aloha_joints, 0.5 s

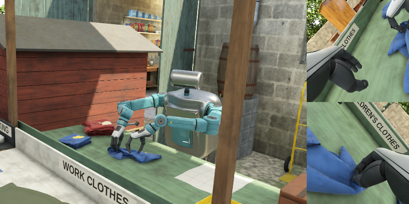R joints 93 26 -77 88 54 -72 47, 648 -83 38, -3 -1 -100, 96 26 -3, 0, tips 15 43 122, 19 57 125, 4 54 124. L joints 105 35 -85 78 81 -49 11, 701 135 102, 12 -8 -99, -82 56 -14, 34, tips 15 -22 124, 21 -71 126, 4 -71 125. Torso joints 166. Base. Camera 1768 1348 718, -68 -70 -20, -72 69 6
[1.827, 0.609, -1.491, 1.358, 1.412, -0.863, 0.189, 0.35, 0.015, -0.022, 0.124, 0.021, -0.071, 0.126, 0.004, -0.071, 0.125, 1.629, 0.458, -1.350, 1.531, 0.939, -1.250, 0.823, 0.00, 0.015, 0.043, 0.122, 0.019, 0.057, 0.125, 0.004, 0.054, 0.124, 0.166, 0.000, 0.000, 0.000]

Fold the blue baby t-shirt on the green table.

[1.826, 0.609, -1.491, 1.357, 1.412, -0.863, 0.189, 0.35, 0.015, -0.022, 0.124, 0.021, -0.071, 0.126, 0.004, -0.072, 0.125, 1.684, 0.499, -1.344, 1.591, 0.987, -1.292, 0.833, 0.00, 0.018, 0.064, 0.112, 0.020, 0.039, 0.118, 0.004, 0.049, 0.121, 0.166, 0.000, 0.000, 0.000]
